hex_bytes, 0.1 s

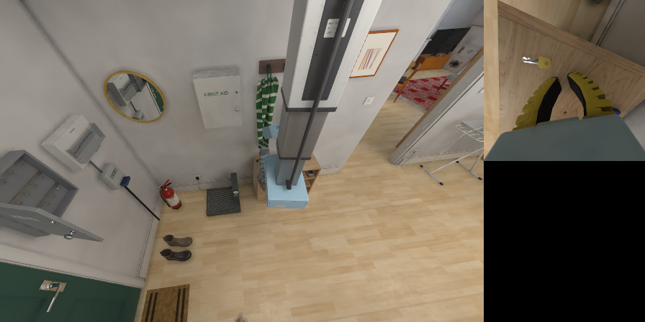R 195 1499 1270, 0 100 0, -69 0 72, 16. Base. Camera 2142, -3 74 67, 100 4 0

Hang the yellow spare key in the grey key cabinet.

8257DF7FD7FE80086AD75800800800
